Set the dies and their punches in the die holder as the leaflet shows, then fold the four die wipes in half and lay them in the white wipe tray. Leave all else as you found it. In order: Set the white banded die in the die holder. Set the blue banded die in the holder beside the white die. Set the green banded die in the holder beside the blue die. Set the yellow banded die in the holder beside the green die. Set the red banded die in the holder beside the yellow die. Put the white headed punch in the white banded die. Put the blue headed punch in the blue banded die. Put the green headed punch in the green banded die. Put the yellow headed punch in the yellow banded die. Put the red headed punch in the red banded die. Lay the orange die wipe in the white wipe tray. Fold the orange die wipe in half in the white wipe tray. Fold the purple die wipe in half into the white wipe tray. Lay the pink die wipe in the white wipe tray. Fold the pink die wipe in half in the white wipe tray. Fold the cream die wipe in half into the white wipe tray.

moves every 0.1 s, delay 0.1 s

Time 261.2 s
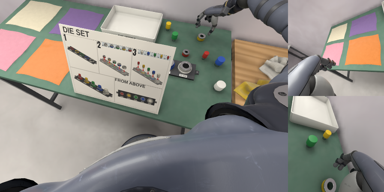C565 R587624409499600500443500582062t515508624i523585626m506585625r490541566l479539560e614560314 L364559297500600500533500406096t515512623i521394624m504394625r487393622l472396602e365557209 E480566

R507526506
R502526501
R500520500
R500513499
R500508499
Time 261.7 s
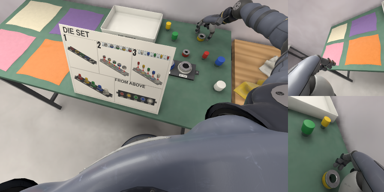C565 R589635410500600500445500583062t515508624i523585626m506585625r490541566l479539560e610565316 L364560297500600500533500406096t515512623i521394624m504394625r487393622l472396602e365557209 E480566

R500504500
hold
R500500500
hold
Rt500502500i500499500m501499500
Rt500505500m501498500
R499499499t500501500i501500500m500499500
Rt500505500i500496500m500495500
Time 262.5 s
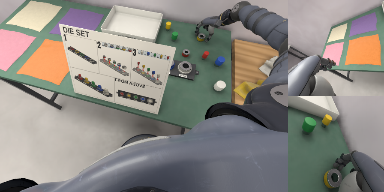C565 R589637410500600500445500583058t515511624i523584626m507584625r490541566l479539560e610565316 L364560297500600500533500406096t515512623i521394624m504394625r487393622l472396602e365557209 E480566

R499499500t500505500
Ri500496500m500495500
Rt500504500i500495500m500495500
Rt500504500i500495500m500495500
Ri500495500m500495500
